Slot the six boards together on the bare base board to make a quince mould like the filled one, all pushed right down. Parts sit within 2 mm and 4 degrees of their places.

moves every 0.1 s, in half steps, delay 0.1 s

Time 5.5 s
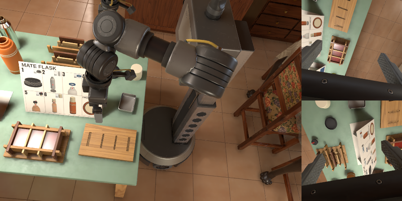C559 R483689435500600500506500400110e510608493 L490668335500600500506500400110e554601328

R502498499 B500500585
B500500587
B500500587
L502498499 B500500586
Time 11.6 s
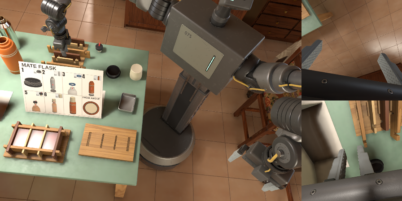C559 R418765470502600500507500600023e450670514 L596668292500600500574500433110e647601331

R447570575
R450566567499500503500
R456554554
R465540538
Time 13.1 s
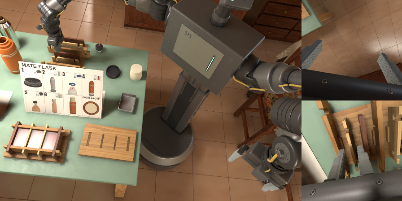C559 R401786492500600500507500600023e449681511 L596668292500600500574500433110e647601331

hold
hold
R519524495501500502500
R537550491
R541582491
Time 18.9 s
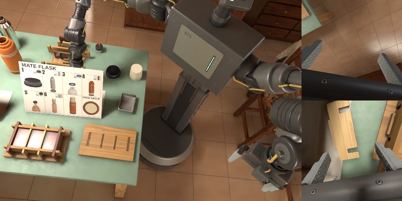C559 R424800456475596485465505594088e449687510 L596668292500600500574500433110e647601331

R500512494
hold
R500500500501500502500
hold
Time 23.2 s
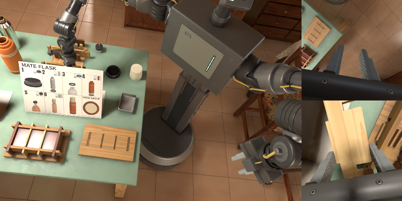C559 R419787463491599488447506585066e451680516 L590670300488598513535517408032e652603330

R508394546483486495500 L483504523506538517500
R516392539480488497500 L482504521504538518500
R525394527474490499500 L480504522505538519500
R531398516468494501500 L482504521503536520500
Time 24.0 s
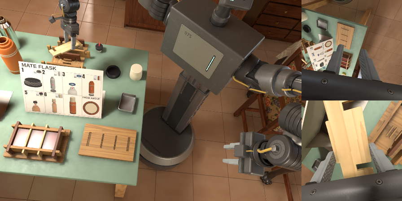C559 R427751472494591458438529573066e472679545 L583671308475593527484524404032e658609325

R556450450466502506500e555526539 L482502520500536523500
R556452437466502506500e545528528 L480504520500534523500
R559460423465500504500e533522520 L482504520498534524500
R559466410467498504500e515524507 L482504521499534526500
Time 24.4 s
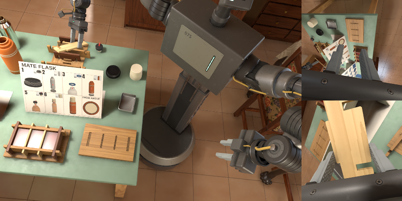C559 R438741462489579439438542566066e483685553 L579671312468589534458519411032e661613322

R557476400470494505500 L482502520499534526500
R551482394474490505500 L482502520499532526500
R547490389480488503500 L480504520497532527500
R542492389484486504500 L480504520495530527500
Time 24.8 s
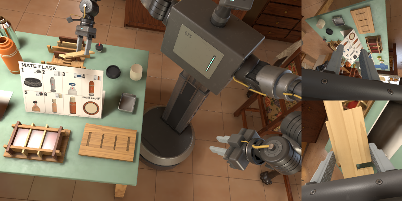C559 R449735444489565425434552554066e482688553 L576672316462583541437509423032e664618319

R538494390489484504500 L482502520495530527500
R538494390491482505500 L482502521496530529500
R540492389494482507500 L482502521496530529500
R542488389496482508500 L482504520494528530500
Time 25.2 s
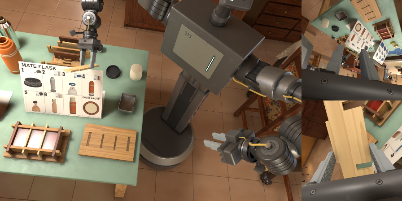C559 R457734423496558419428555543066e467680540 L572673320457577547422494438032e666623316

R545482392501480508500e420460380 L483502519492528531500
R547476395503480509500e430464374 L482502520493528532500
R551468402508482510500e442456372 L484502521493528532500
R555458407510482511500 L482502521493526532500
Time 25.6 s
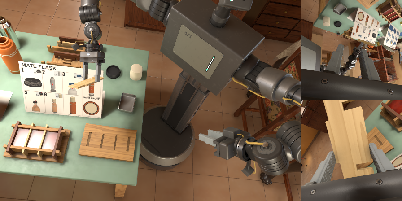C559 R465731402503558419420551533066e452672518 L568673324451570552415474455032e668628314

R559450417513482512500 L484502521493524532500
R564444425514482514500 L484500521491524533500
R570440434516482515500 L484502521491524533500
R573438443516482515500e513392374 L484502521491524533500
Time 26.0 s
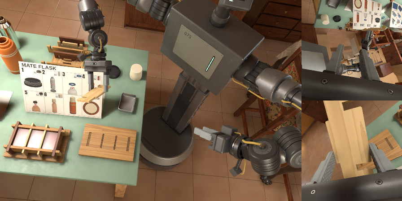C559 R476722385508565424413542527066e445659493 L565674328447562557416454472032e669633312

R578436452516482515500e527388383 L484502521491522533500
R584434461516480515500e544388392 L482500521490520536500
R589436469514480514500e554394408 L484500521490520536500
R592436477514480514500 L484500521488520536500
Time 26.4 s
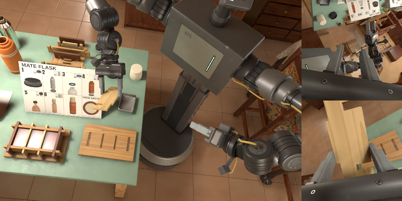C559 R491710375509573433406530519066e449639470 L561674332443554562426434488032e669636309

R594440484512478515500 L484500521488518536500
R599440491512476515500 L482502521488518536500
R601442497509476514500 L482502521488516536500
R601446501507478512500e578424463 L482502521489516538500
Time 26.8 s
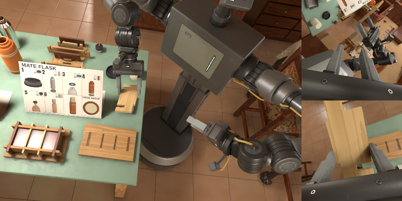C559 R509698372511580441402519508066e462620455 L558674336439545566443418503032e668640307

R596454507504478511500e575434472 L484500521489514538500
R591458511503480509500 L484500521486514537500
R572468512503484508500 L483500519487512535500
R553476510502488506500 L483502519488510532500
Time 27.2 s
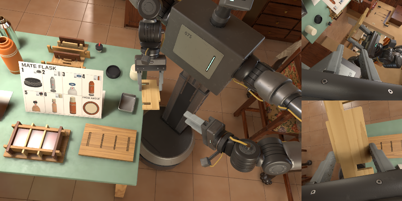C559 R528688373512583446401511494066e477606449 L555674340436535569467407516032e666643305

R532486507501490504500 L484502514491508527500
R520490503 L487500511491506522500
R510496503 L492500507495504515500
L496500506497502510500
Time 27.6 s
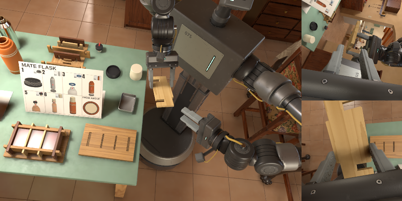C559 R536685374513584447401507487066e483602447 L552675343434527570486404524032e664645304

L500500504498502505500
R500498500 L501500502
L500500500
hold
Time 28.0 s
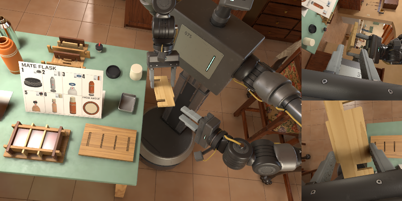C559 R537685374513584447401508487066e483602447 L551675343434526571491404526032e664646304

hold
L483504517501502502500
L464510537500502504500
L449516553
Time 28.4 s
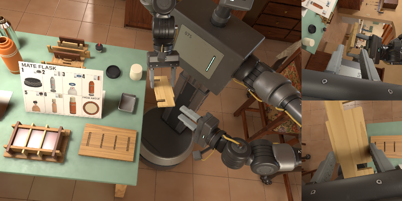C559 R537684374513584447401508487066e483602447 L548676346435525571492404526032e660645302

L446516556499500503500
L453516551e432474495
L466512540e444474499
L478508527e460482502
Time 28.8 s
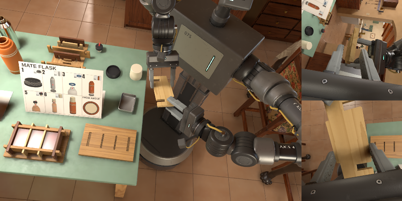C559 R536685374513584447401508487066e483602447 L539679356435525571493404527032e647640301

L487506517e476496498
L493504509
hold
hold
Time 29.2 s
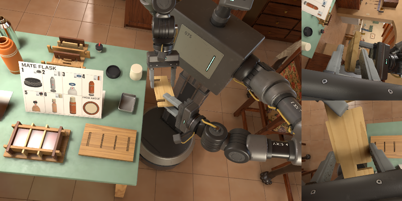C559 R537684374513584447401508487066e483602447 L537680358434524571493404527032e644640301

L500500500500500500468
hold
hold
hold
hold
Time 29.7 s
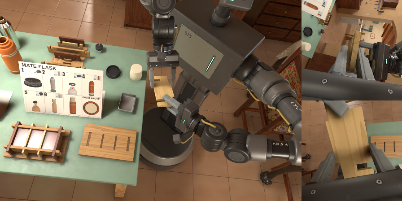C559 R537685374513584447401508487066e483602447 L537680358434524571493404527010e644640301

hold
hold
hold
R500500500500498500521
hold
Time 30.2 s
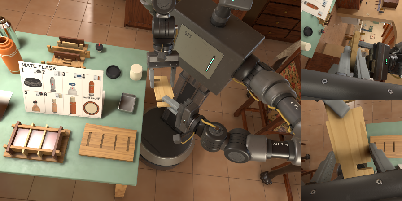C559 R537685374513584447401507487066e483602447 L537680358434525571493404526008e644640301

hold
hold
R499486509
R496464525
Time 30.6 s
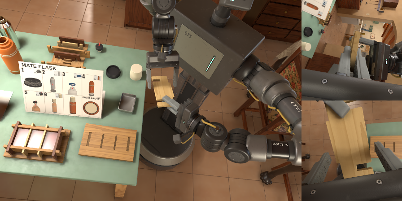C559 R537684374513584448401507487087e483602448 L537680358434524571493404527008e644640301

R490454531502498495500
R485468523507494489500
R479484508510490481500
R475498494513486476500e442548515
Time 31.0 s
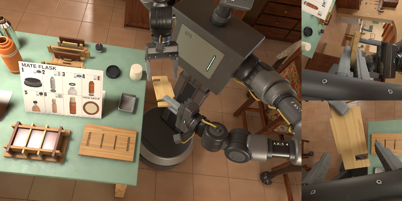C559 R535678379518585450402512484087e480602456 L537680359434524571493404527008e644640301

R472502489513484472500e440554511
R475504490513484472500
R480502492513486472460
R481502494513486472460
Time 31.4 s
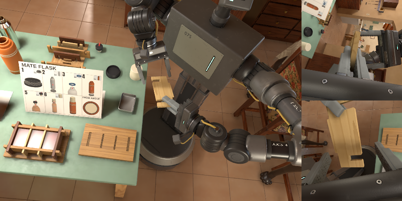C559 R530678377538583460408531477087e468612458 L537680358434524571493404527008e644640301

R481502494513486472460
R480502492511484472460
R481504490511486471470
R481504490511486471500
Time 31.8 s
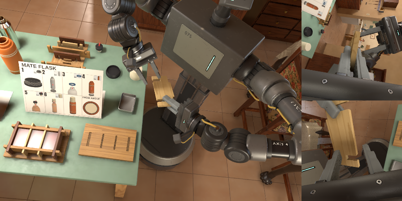C559 R526678375559576473420552471028e459624456 L537680358434524571493404527008e644640301

R482504492511486471500
R485502493509486471500
R485504493510486469500
R486504490508486469500
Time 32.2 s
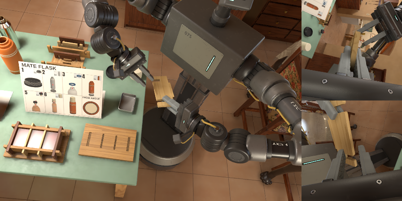C559 R523679374573566483433567468027e455632454 L537680358434524571493404527008e644640301

R485506488508488469500
R486506490508488469500
R486506490510488469500
R488506490508488469500
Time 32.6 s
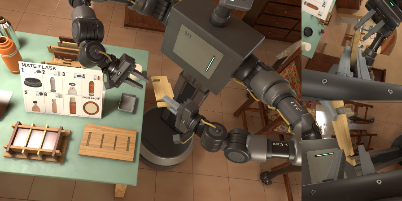C559 R520680372586550493451581468027e452643449 L537680358434524571493404527008e644640301

R490506489507488468500
R490508489507488468500
R490508489507490468500
R490508489505490468500
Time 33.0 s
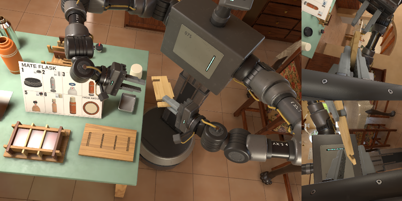C559 R518681370595530503472591469027e450655444 L537680358434524571493404527008e644640301

R490508489505490468500
R490508489505490468500
R491510488506492470500
R492508490505494473500
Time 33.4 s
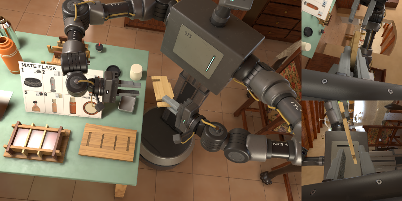C559 R515683368599510510494596472027e450669439 L537680358434524571493404527008e644640301

R495506491505496479500
R496504495503498486500
R499502498501498491500
R500502500500498494500
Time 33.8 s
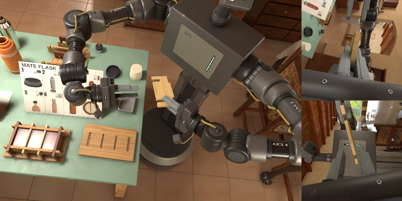C559 R514684366599496513507596474027e451681436 L537680358434524571493404527008e644640301

R500502500500498496500
hold
R500500500
hold
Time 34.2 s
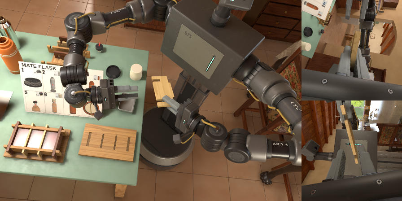C559 R514684366599494514509596474027e451682435 L537680358434524571493404527008e644640301

hold
R529496504499502503496
R558492508500504504500
R585490511
R592492513499502503500
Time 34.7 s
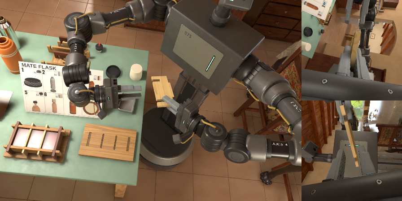C559 R519684366599495513508596474023e451683435 L537680358434524571493404527008e644640301

R583496510498502501500
R565498508
R544498505
R529498504
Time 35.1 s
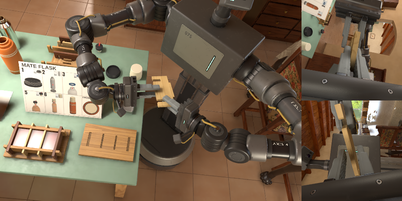C559 R535683368599496512507596473023e452686434 L537680358434524571493404527008e644640301

hold
hold
hold
R500500500500500500477
hold
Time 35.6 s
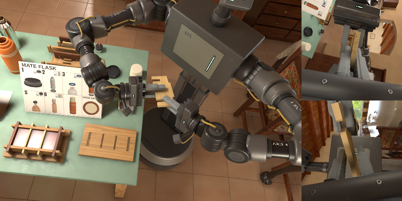C559 R539682369599496511507596473023e453687433 L537680358434524571493404527008e644640301

hold
hold
hold
hold
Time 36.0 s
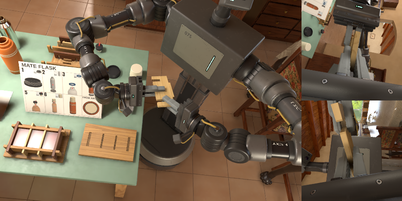C559 R539683369599496511507596473008e453687433 L537680358434524571493404527008e644640301

hold
hold
L500500500500500500524
hold
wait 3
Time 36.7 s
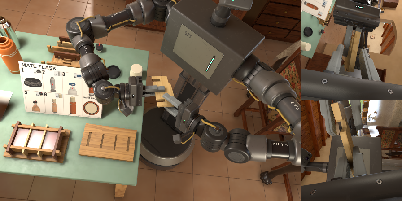C559 R539683369599496511507596473008e453687433 L537680358434524571493404527032e644640301

hold
L508496493
L523490477
L541484455
L557480441
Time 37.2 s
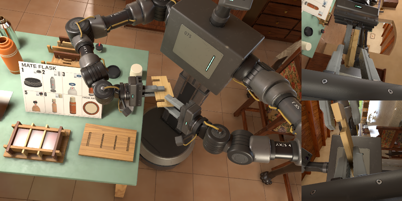C559 R538683369599496511507596473008e453687433 L541678354434524571493404527032e650640302

L564476432
L562476432
L555478441
L544482452
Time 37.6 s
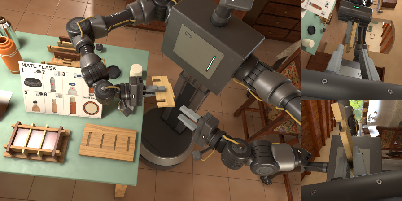C559 R539683369599496511506596473008e453687433 L552674342434524571493404526032e662643304

L533486462
L525490474
L515494484
hold
